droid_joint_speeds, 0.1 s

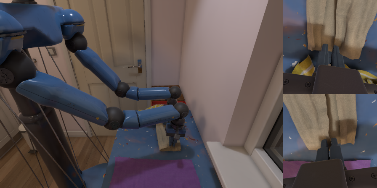R joints -19 40 50 2 -98 -73, 599 -24 863, -13 0 -99, 99 4 -13, 8. L joints -6 33 62 1 -104 -81, 596 154 863, -14 0 -99, -99 -4 14, 10. Torso joints 708. Base. Camera 494 -612 1504, -7 87 -48, 100 6 -5

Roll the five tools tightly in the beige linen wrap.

[0.09, -0.19, 0.46, -0.10, -0.02, -0.10, 0.85, -0.17, 0.00, 0.08, -0.05, 0.11, 0.20, 0.93, -0.001, 0.000, 0.000, 0.00]
